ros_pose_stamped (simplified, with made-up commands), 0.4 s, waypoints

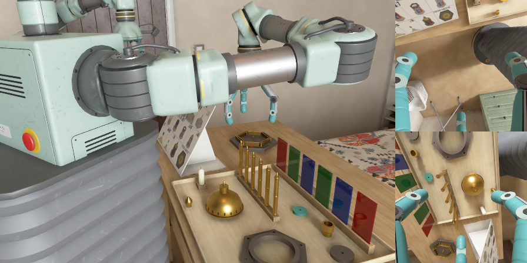R 422 -235 1107, 0 0 -100, -14 99 0, 108, tips 0 -65 147, 52 30 147, -52 30 147. L 411 189 1203, -1 0 -100, -35 -94 0, 142, tips 0 82 147, 71 -41 147, -71 -41 147. Base. Camera -312 -604 1371, 75 55 -35, 58 -81 -4
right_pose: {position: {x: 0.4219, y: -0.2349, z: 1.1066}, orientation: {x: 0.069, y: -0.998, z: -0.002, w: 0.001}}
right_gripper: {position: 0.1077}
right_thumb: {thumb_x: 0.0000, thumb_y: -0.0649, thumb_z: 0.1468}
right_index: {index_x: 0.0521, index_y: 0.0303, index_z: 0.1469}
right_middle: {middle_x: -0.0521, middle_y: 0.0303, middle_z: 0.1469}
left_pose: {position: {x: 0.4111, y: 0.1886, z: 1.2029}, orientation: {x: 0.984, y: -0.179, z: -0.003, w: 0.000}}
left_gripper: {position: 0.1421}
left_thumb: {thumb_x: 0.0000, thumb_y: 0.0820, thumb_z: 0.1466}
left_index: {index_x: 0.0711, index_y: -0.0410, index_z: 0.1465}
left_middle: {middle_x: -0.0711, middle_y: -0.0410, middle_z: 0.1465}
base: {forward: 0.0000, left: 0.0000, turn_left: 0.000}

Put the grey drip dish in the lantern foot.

right_pose: {position: {x: 0.4131, y: -0.3255, z: 1.0402}, orientation: {x: 0.132, y: -0.991, z: 0.001, w: 0.001}}
right_gripper: {position: 0.0765}
right_thumb: {thumb_x: 0.0000, thumb_y: -0.0522, thumb_z: 0.1467}
right_index: {index_x: 0.0362, index_y: 0.0207, index_z: 0.1468}
right_middle: {middle_x: -0.0362, middle_y: 0.0207, middle_z: 0.1468}
left_pose: {position: {x: 0.4118, y: 0.1891, z: 1.2033}, orientation: {x: 0.948, y: -0.317, z: -0.003, w: 0.000}}
